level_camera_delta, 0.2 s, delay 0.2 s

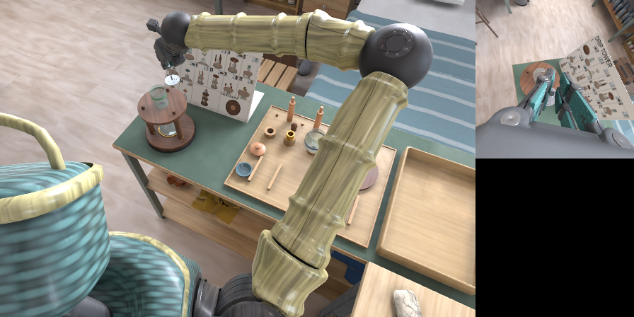R -236 651 792, -37 77 52, 82 0 58, 13. Camera 1065, -2 84 55, 100 2 0

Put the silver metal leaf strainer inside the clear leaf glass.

R434519536501500500487
